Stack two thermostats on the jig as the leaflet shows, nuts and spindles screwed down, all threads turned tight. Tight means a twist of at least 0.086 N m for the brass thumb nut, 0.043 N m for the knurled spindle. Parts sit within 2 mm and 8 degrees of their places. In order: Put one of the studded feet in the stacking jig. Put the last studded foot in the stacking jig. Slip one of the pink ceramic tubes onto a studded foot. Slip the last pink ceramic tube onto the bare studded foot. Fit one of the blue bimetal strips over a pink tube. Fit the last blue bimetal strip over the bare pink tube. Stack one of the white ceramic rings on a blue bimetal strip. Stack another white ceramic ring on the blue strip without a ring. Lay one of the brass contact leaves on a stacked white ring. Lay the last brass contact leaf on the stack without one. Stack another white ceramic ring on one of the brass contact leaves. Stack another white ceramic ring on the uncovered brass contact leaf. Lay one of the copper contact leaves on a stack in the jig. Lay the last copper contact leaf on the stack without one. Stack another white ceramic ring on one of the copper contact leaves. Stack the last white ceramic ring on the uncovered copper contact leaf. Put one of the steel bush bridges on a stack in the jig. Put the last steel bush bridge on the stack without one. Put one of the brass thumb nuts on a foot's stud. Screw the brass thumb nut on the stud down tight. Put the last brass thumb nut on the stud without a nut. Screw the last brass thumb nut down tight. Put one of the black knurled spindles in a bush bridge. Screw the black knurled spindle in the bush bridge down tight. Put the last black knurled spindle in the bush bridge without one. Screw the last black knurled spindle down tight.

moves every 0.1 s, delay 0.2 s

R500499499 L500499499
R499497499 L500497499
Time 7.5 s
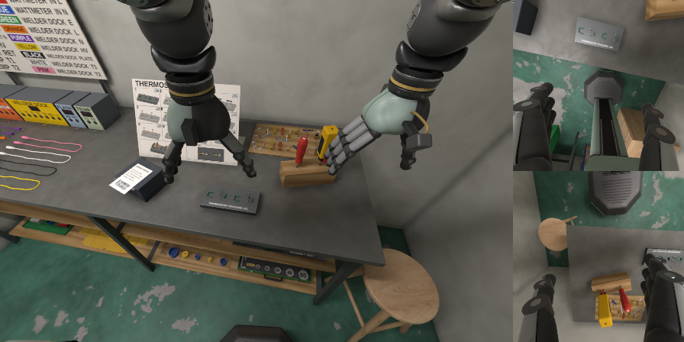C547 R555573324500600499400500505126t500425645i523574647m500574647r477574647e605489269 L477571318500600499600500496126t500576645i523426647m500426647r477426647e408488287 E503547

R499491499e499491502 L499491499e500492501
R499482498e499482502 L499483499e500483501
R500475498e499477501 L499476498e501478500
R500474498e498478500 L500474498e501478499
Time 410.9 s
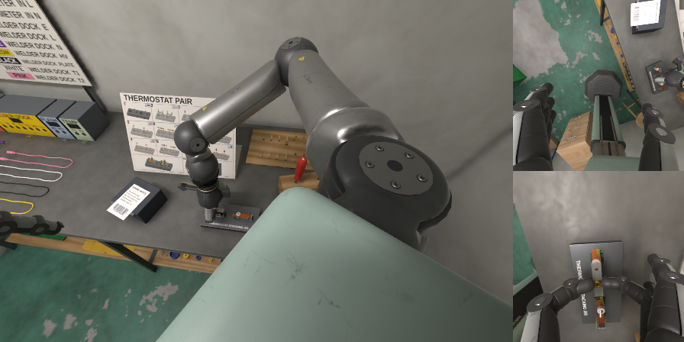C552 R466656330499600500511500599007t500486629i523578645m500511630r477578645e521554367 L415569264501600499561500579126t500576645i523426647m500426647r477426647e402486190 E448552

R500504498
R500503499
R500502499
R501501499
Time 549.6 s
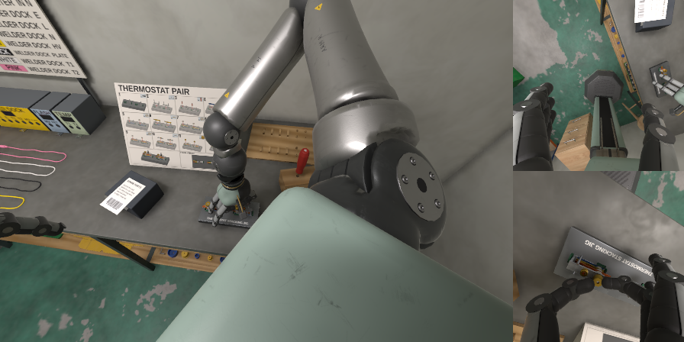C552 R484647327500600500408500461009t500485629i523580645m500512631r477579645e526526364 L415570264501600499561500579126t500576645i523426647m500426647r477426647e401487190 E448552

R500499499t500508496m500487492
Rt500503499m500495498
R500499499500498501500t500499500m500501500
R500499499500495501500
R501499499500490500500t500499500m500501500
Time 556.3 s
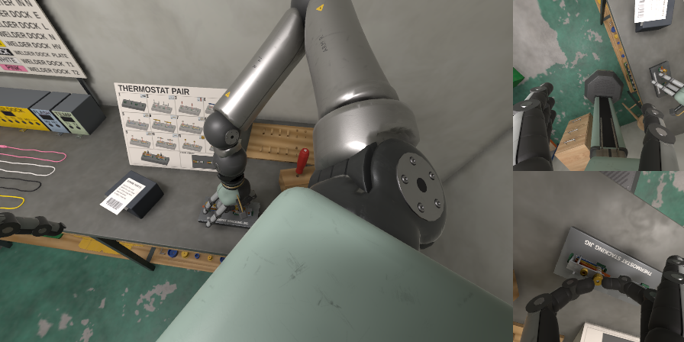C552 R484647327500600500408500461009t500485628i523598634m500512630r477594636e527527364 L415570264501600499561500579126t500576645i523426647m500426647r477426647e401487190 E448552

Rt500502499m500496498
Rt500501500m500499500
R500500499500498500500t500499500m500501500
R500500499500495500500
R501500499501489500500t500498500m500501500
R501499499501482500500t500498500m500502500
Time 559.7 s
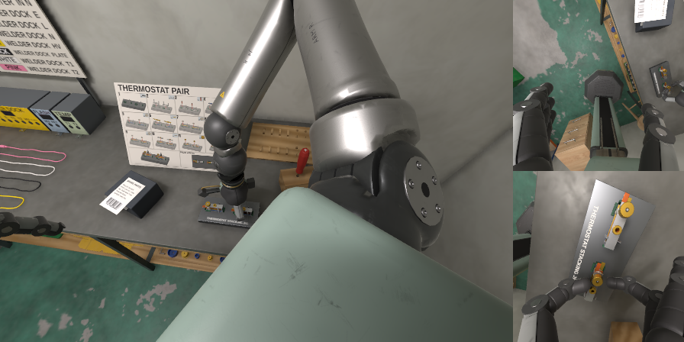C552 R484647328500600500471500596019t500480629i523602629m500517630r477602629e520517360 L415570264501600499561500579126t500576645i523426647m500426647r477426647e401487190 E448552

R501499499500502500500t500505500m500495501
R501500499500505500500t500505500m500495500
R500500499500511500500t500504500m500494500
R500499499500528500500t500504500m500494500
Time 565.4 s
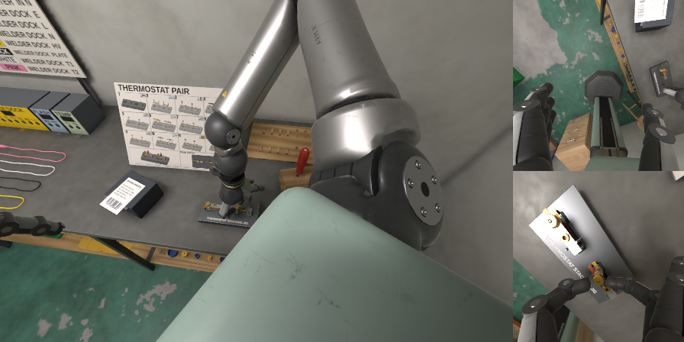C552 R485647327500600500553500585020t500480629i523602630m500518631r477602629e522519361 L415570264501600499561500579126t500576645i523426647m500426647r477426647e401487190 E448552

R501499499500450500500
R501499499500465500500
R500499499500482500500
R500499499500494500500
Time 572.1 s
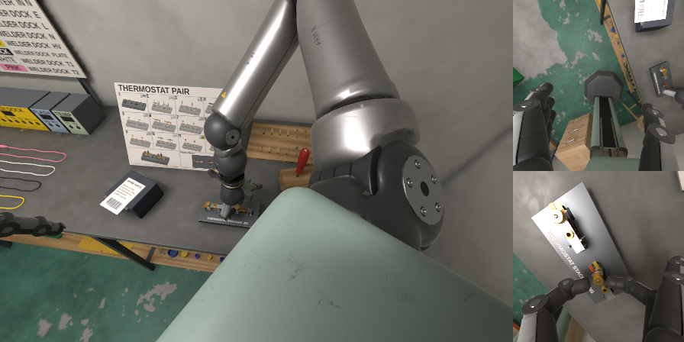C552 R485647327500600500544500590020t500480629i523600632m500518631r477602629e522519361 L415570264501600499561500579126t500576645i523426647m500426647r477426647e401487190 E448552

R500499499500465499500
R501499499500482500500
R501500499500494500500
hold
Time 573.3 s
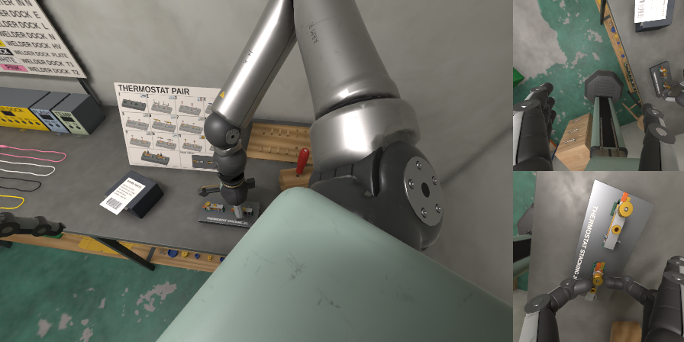C552 R485647328500600500474500596013t500484629i523600632m500514631r477602629e520517360 L415570264501600499561500579126t500576645i523426647m500426647r477426647e401487190 E448552

R501499499500541501500t500501499i500503497m500496498r500499501
R501500499500548500500t500502498i500501499m500495496r500497503
R501500499500549500500t500505498m500495497r500496503
R500500499500550500500i500500499r500495504e504507504
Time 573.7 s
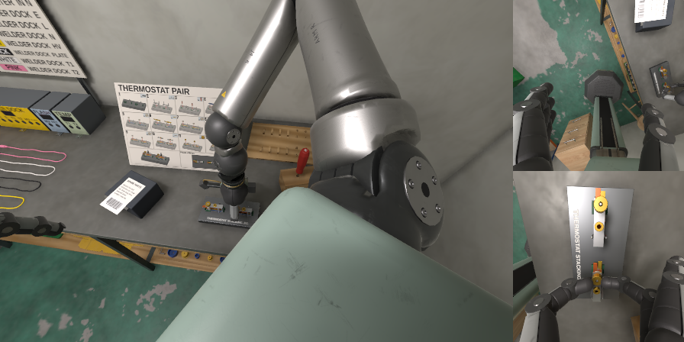C552 R485647328500600500511500599009t500484629i523599632m500511631r477602629e521518361 L415570264501600499561500579126t500576645i523426647m500426647r477426647e401487190 E448552

R500500499499549501500i500500499r500495504
R500500499500549501500t500505498i500500499m500493497
R500500499500550500500t500505497i500501499m500492496r500496503
R500500499500550500500m500491496r500495504
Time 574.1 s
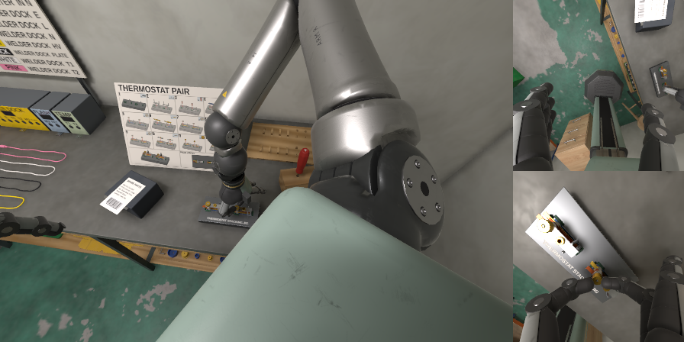C552 R485647328500600500575500566009t500485629i523595635m500511631r477597633e523520362 L415570264501600499561500579126t500576645i523426647m500426647r477426647e401487190 E448552

R500500499500550501500t500506497i500502498m500491495r500495504
R500500499500549501500i500502499m500490495r500495503
R500500499499548501500t500507496m500489494r500497502
R500500499499549500500i500502499m500488494r500498501
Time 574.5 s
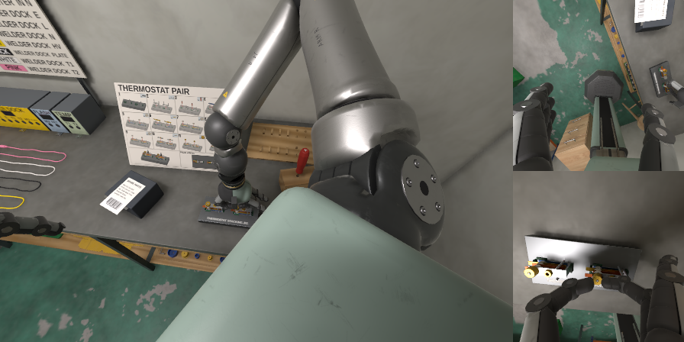C552 R485647327500600501600500497009t500485629i523592638m500511631r477592638e524521362 L415570264501600499561500579126t500576645i523426647m500426647r477426647e401487190 E448552

R499500499499550500500t500508495m500487493r500497502
R500500499500550500500i500498501e501506502
R500500499500549500500t500509495m500486492r500496502
R500500499500548501500
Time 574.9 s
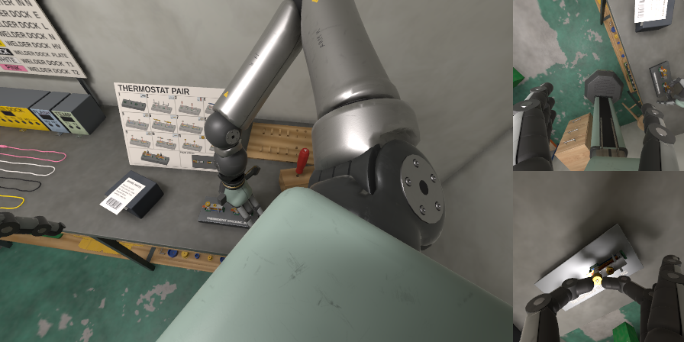C552 R485647327500600500572500431009t500485629i523594637m500511631r477588640e524522363 L415570264501600499561500579126t500576645i523426647m500426647r477426647e401487190 E448552

R500500499500548501500t500510494i500501499m500485491r500497502
R500500499499550500500m500484491r500496502
R500500500499546500500t500511493i500502498m500483490r500496502
R500500500500533500500
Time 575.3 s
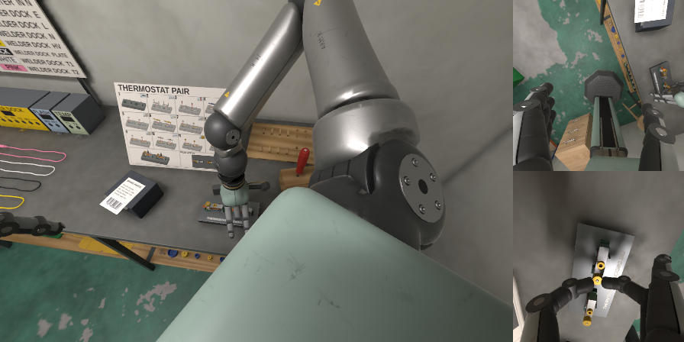C552 R485647327500600501507501400009t500485629i523587641m500511631r477584642e525524363 L415570264501600499561500579126t500576645i523426647m500426647r477426647e401487190 E448552

R501500499500516500500i500503498r500497501
R501500499500506500500
hold
hold
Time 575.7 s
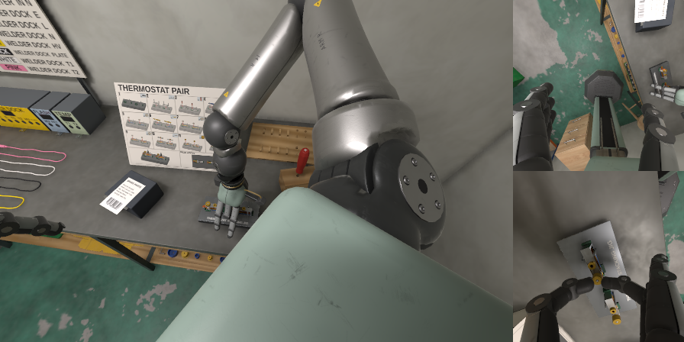C552 R485647327500600500458500409009t500485629i523585643m500511631r477580644e526525364 L415570264501600499561500579126t500576645i523426647m500426647r477426647e401487190 E448552

Rt500508495i500503498m500487493r500499500
Rt500503499i500501500m500495498r500500501
R501500499500498500500t500499500m500500501r500501500e502504502
R501500499500496500500m500501500
R501500500500490500500t500499500i500499500
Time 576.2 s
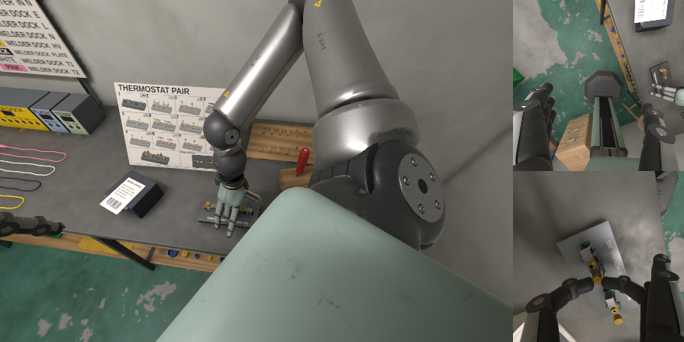C552 R485647327500600500457500410009t500485629i523585642m500511631r477579645e526525364 L415570264501600499561500579126t500576645i523426647m500426647r477426647e401487190 E448552

R501500500501482500500t500498500i500500501m500502500
R500499499501467500500t500496500i500502499m500505500r500503498
R501499498500453500500t500496500m500506500
R501499499500449500500i500505497r500507496
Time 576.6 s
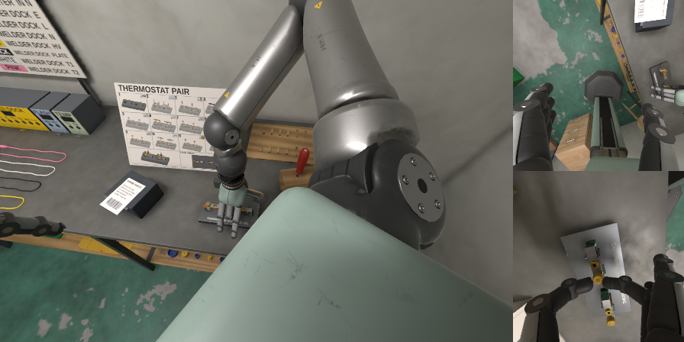C552 R485647327500600501478501402012t500483629i523586642m500513631r477579645e526525364 L415570264501600499561500579126t500576645i523426647m500426647r477426647e401487190 E448552

R500499499501447500500t500499500i500510493m500502500r500512493
R500499499501446500500i500507495r500513492e497498499
R500499499501447500500i500509493r500511492
R501500499501446499500i500508493r500509493
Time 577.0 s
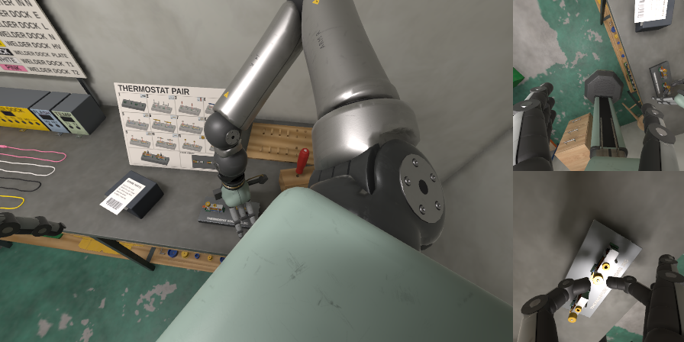C552 R485647327500600500552500415020t500480629i523593638m500518631r477589639e525523363 L415570264501600499561500579126t500576645i523426647m500426647r477426647e401487190 E448552

R501500500501446499500i500506495
R500499500501445500500i500504496e499498499
R500499499500447500500r500502499
R501499499500446500500r500502499
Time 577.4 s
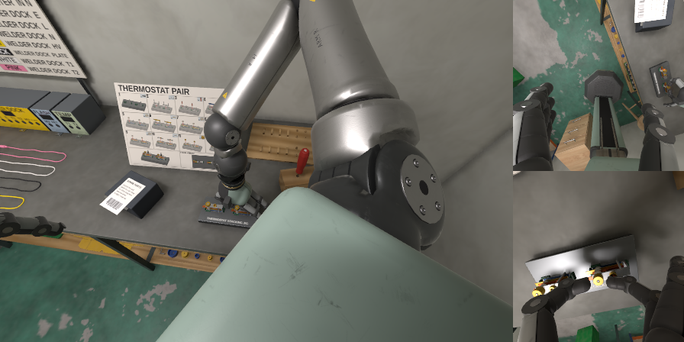C552 R485647327500600501598500479020t500480629i523601631m500518631r477599632e523522362 L415570264501600499561500579126t500576645i523426647m500426647r477426647e401487190 E448552

R500499500501446500500r500502498
R500499499501446500500i500501499r500502499
R500499499501446499500e496498499
R500499499501446499500
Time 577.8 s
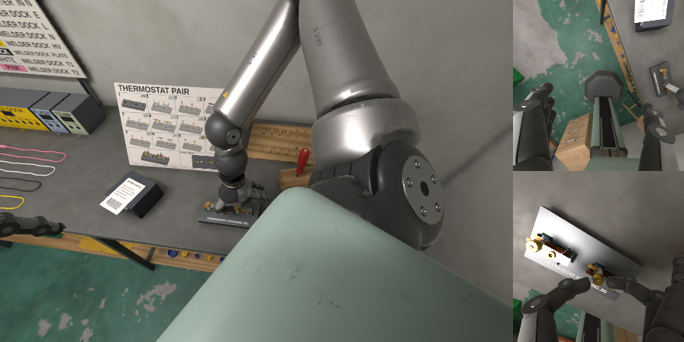C552 R485647327500600500583500556020t500480629i523602629m500518631r477601630e523520362 L415570264501600499561500579126t500576645i523426647m500426647r477426647e401487190 E448552

R500499499501447500500
R500499499501445500500
R500499499500450499500
R500500499500466499500
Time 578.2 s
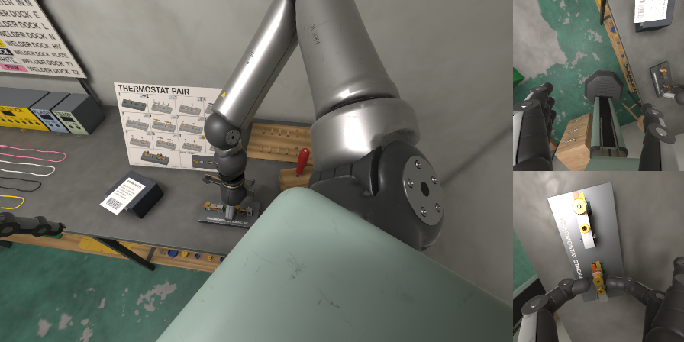C552 R485647327500600501516500599020t500480629i523602629m500518631r477603629e521519361 L415570264501600499561500579126t500576645i523426647m500426647r477426647e401487190 E448552

R501500499500483500500
R501499499500493500500
hold
hold
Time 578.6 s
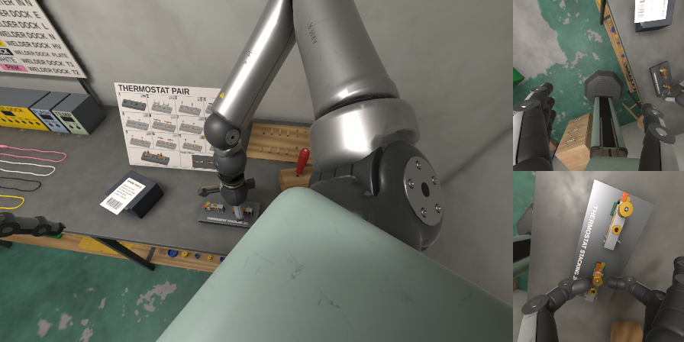C552 R485647328500600500472500596020t500480629i523602629m500518631r477603629e520517360 L415570264501600499561500579126t500576645i523426647m500426647r477426647e401487190 E448552

hold
R501500499500501500500t500504500m500497500
R501500499500502500500t500505500m500495500
R500499499500505501500t500505500m500495500
R500499499500511501500t500504500m500495500
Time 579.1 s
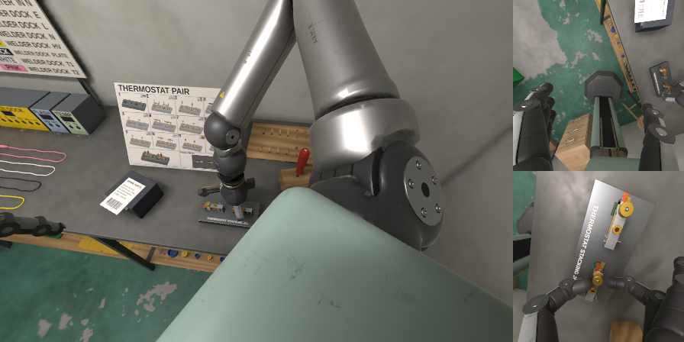C552 R485647328500600500472500596017t500482629i523602629m500517631r477603629e520517360 L415570264501600499561500579126t500576645i523426647m500426647r477426647e401487190 E448552

R501499499500526500500t500503500m500495500
R501499499500541500500t500501500m500495500
R501500499500547500500t500501498i500500501m500497498r500499501
R501500499500549500500t500502498i500498502m500496497r500497503e504507504
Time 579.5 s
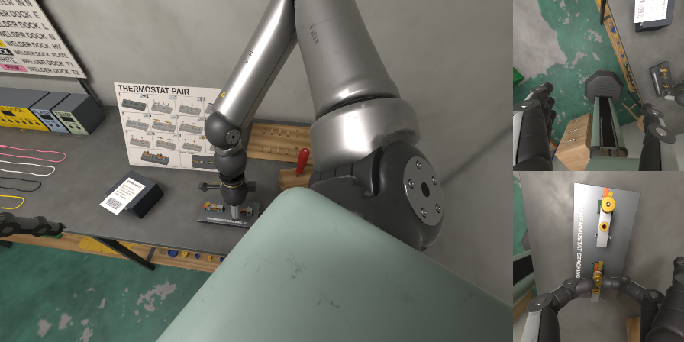C552 R485647328500600500501500600008t500486630i523602629m500511631r477603629e521518361 L415570264501600499561500579126t500576645i523426647m500426647r477426647e401487190 E448552

R501500499499550501500i500496504r500496503
R500500499499550501500t500504498i500494505m500494498
R500500498500549500500m500493497r500497502
R500499498500549500500t500505498r500494504
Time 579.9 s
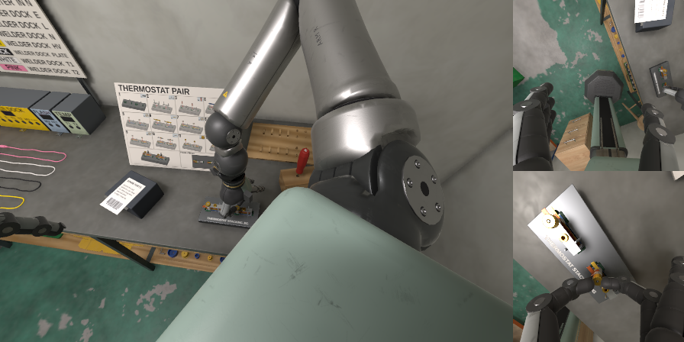C552 R485647327500600500569500573008t500485629i523600631m500511630r477599632e523520362 L415570264501600499561500579126t500576645i523426647m500426647r477426647e401487190 E448552

R500500498500549500500t500505497i500496503m500492496
R500500499500549501500t500506497i500495504m500491496r500495503
R500500499500550501500i500494504m500490495r500497503
R500500499499550501500
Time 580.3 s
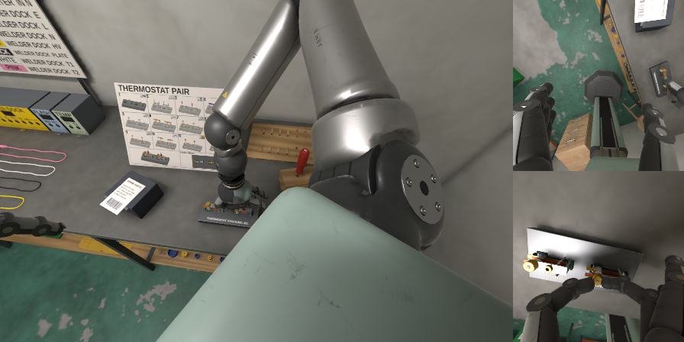C552 R485647327500600500600500508008t500486629i523595635m500511631r477594636e523521362 L415570264501600499561500579126t500576645i523426647m500426647r477426647e401487190 E448552

R500500499499548500500t500507496m500488494r500496503
R500500499500549500500i500496502m500488493e501506502
R499500499500550500500t500508495i500495503m500487492
R499500499500550501500t500509495m500486492r500496502
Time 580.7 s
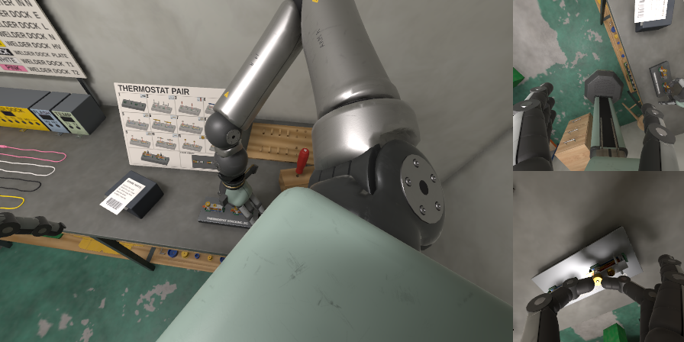C552 R485647327500600500579500439008t500486629i523590639m500511631r477590639e524522363 L415570264501600499561500579126t500576645i523426647m500426647r477426647e400487190 E448552

R500500499499550501500i500496502r500496502
R500500499499550500500t500510494i500496502m500485491r500495503
R500500499499549500500m500484490r500495503
R500500499500547500500i500497502m500483490r500495502
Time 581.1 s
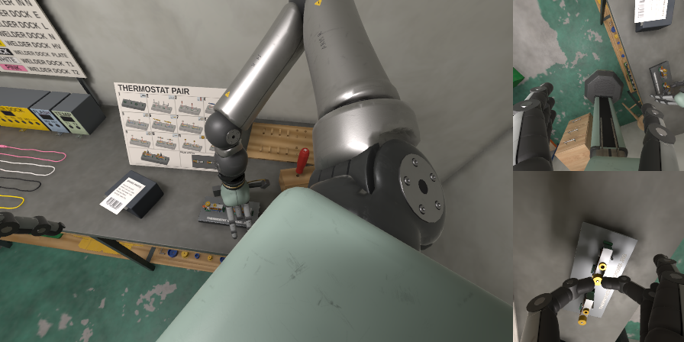C552 R485647327500600500516500401008t500486629i523584642m500511631r477585641e526524364 L415570264501600499561500579126t500576645i523426647m500426647r477426647e401487190 E448552

R500500499500533500500
R500500499500518500500t500511493i500497502m500483489r500497501e501504502
hold
hold
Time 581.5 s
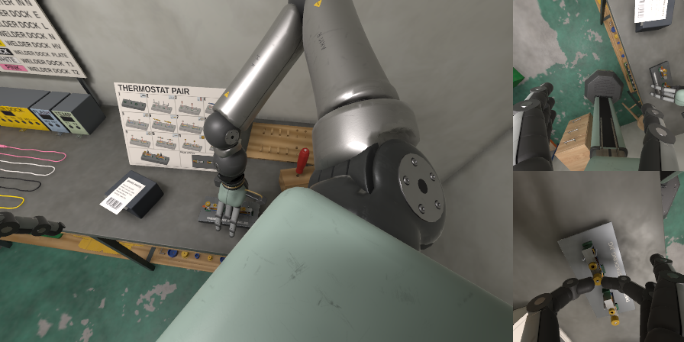C552 R485647327500600500460500408008t500486629i523581644m500511631r477580644e526525364 L415570264501600499561500579126t500576645i523426647m500426647r477426647e401487190 E448552

R500499499500500500500
hold
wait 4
R500499499500504500500t500513491m500480486r500499501
R500499499500507500500t500514491m500479485
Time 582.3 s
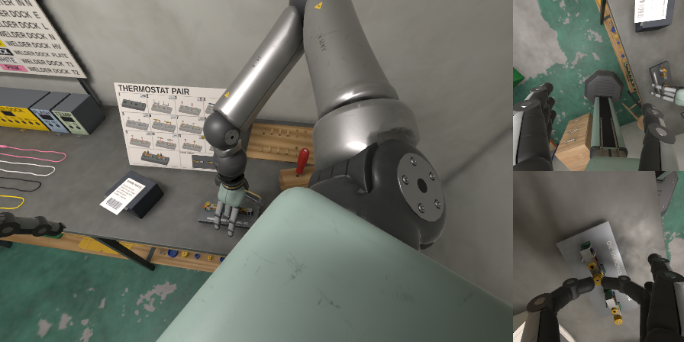C552 R485647327500600500457500410008t500486629i523579645m500511631r477579644e526526364 L415570264501600499561500579126t500576645i523426647m500426647r477426647e401487190 E448552

R500499499500508500500m500478485
R500499499500508500500
R500500499500508500500
R501500499500508500500
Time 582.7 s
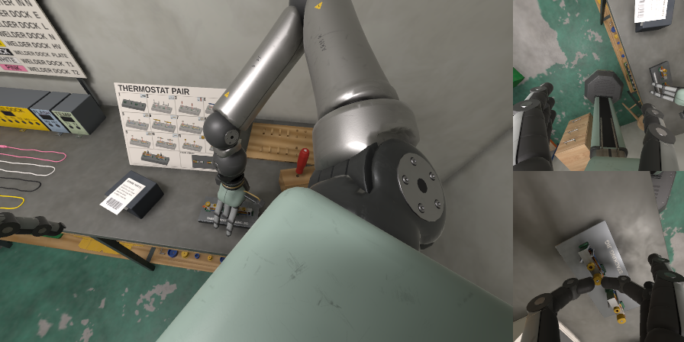C552 R485647327500600500450500413008t500486629i523579645m500511631r477578645e526526364 L415570264501600499561500579126t500576645i523426647m500426647r477426647e401487190 E448552

R501500499500509500500
R501500499500509500500
R501500499500508500500
R501500499500508501500
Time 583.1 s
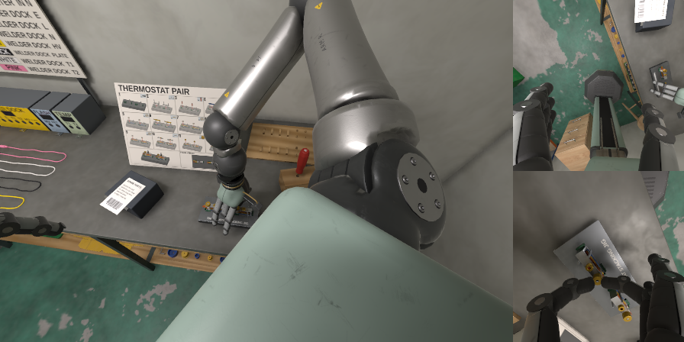C552 R485647327500600500440500420008t500486629i523579645m500511631r477578645e526526364 L415570264501600499561500579126t500576645i523426647m500426647r477426647e401487190 E448552

R501500499500508501500
R501500499500508500500
R500500499500508500500
R500500499500508500500
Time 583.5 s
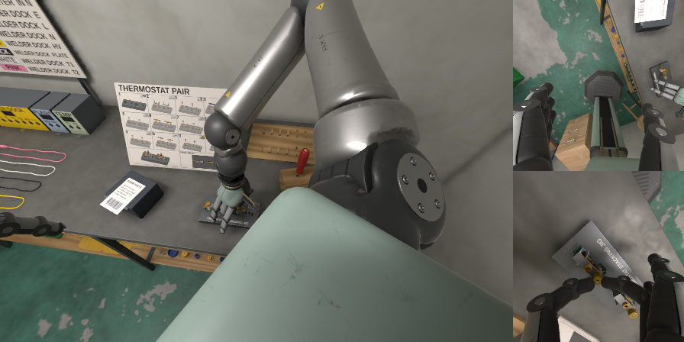C552 R485647327500600500431500428008t500486629i523579645m500511631r477578645e527526364 L415570264501600499561500579126t500576645i523426647m500426647r477426647e401487190 E448552

R501500499500509500500
R501500499500509500500
R501500499500508500500
R501500499500508500500
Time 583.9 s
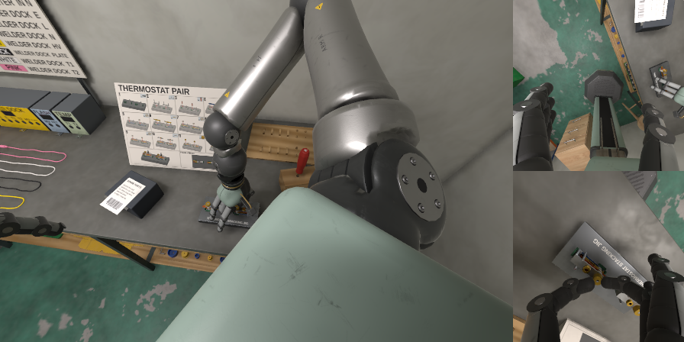C552 R485647327500600500422500437008t500486629i523579645m500511631r477578645e526526364 L415570264501600499561500579126t500576645i523426647m500426647r477426647e401487190 E448552

R501500499500508500500
R501500500500508500500
R501500500500508501500
R501500499500508501500
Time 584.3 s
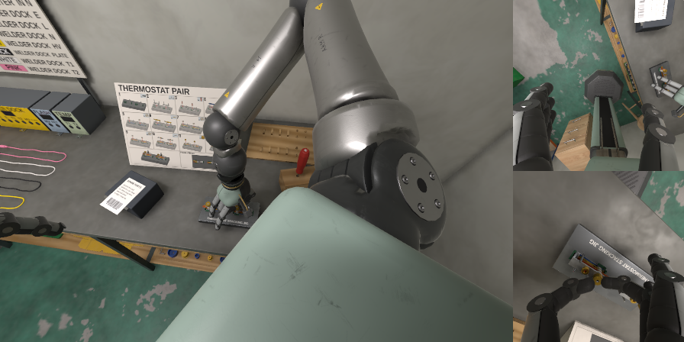C552 R485647327501600500415500447008t500486629i523579645m500511631r477578645e526526364 L415570264501600499561500579126t500576645i523426647m500426647r477426647e401487190 E448552

R501500499500505500500
hold
hold
Rt500507496m500488493
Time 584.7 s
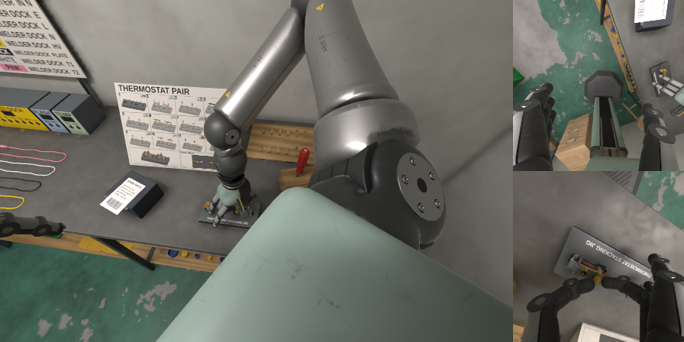C552 R485647327500600500410500456008t500486629i523579645m500511631r477578645e527526364 L415570264501600499561500579126t500576645i523426647m500426647r477426647e401487190 E448552

Rt500501500m500499500
Rt500499500m500501500
hold
Rt500498500m500501500
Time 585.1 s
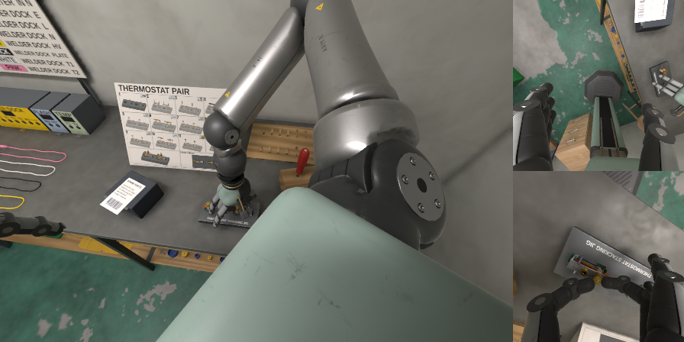C552 R485647327500600500410500456008t500486629i523579645m500511631r477578645e527526364 L415570264501600499561500579126t500576645i523426647m500426647r477426647e401487190 E448552

Rt500498500m500502500
Rt500495500i500502499m500506500r500502499
R500499499t500496500i500512493m500507500r500513493
Rt500498500i500514492m500504500r500517490
Ri500513491m500501500r500516489
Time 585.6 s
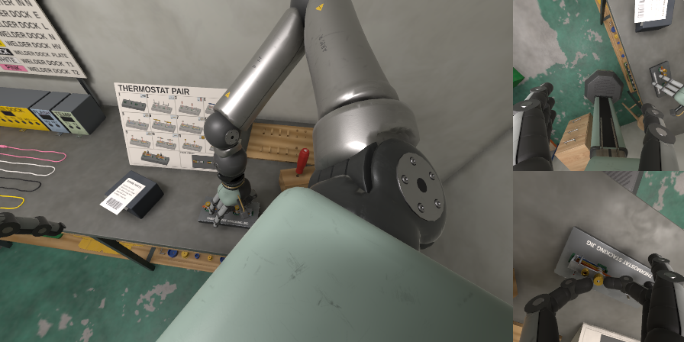C552 R485647327500600500410500456015t500482629i523580644m500515631r477579645e527526364 L415570264501600499561500579126t500576645i523426647m500426647r477426647e401487190 E448552

R500499499i500511492m500499500r500513491
Ri500510492r500509493
R500497499
R500495499
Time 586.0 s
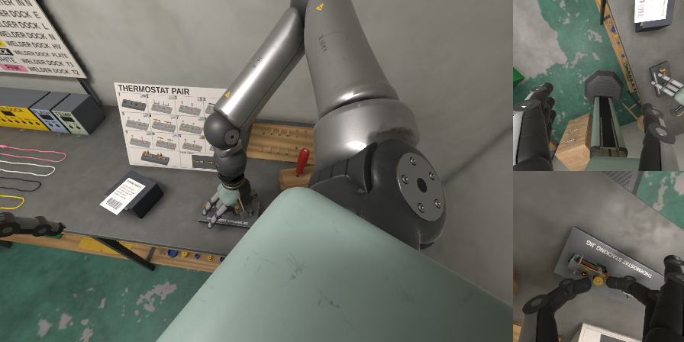C552 R485647327500600500410500456019t500481629i523597634m500518631r477599632e527526364 L415570264501600499561500579126t500576645i523426647m500426647r477426647e401487190 E448552

R501488501i500502498r500501499
R502480505r500501499
R504478517500498500500e529493498
R508483534500495500500e542501498
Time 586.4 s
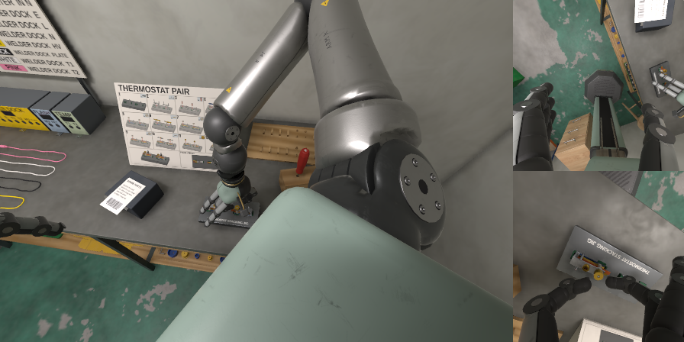C552 R485643328500600500410500456018t500481629i523602630m500517631r477602630e529525364 L415570264501600499561500579126t500576645i523426647m500426647r477426647e401487190 E448552

R512491548500493500500e548508498
R517496556500492500500
R521498559501492500500
R523499557501492500500
